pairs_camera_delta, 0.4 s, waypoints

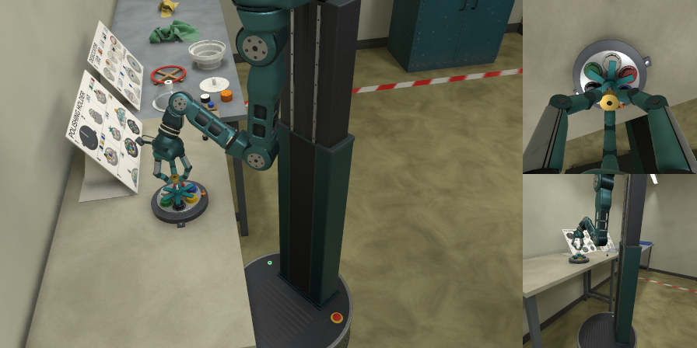R -268 7 1392, 4 76 65, 72 -48 51, 26, tips 0 -21 152, 18 10 152, -19 11 151. Base. Camera 1018, -4 -76 -65

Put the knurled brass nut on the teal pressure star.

position x=+1 y=+16 z=+14 rotation rx=+0.2 ry=+0.1 rz=-0.1 grip=-15 thumb thumb_x=+0 thumb_y=+16 thumb_z=-7 index index_x=-20 index_y=-9 index_z=-10 middle middle_x=+18 middle_y=-8 middle_z=-9 | base forward=+0 left=+0 turn_left=+0.0
